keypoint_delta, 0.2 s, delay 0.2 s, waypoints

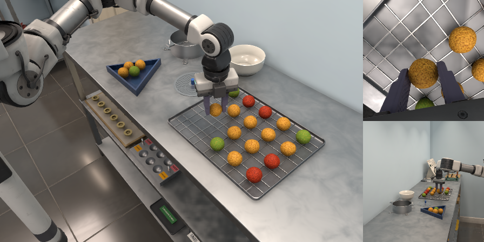R 65 589 660, 1 100 1, 99 -1 17, 38. Base. Camera 1495, -4 69 72, 100 6 0

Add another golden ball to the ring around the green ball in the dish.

R430470550504500502496500498 B500501500
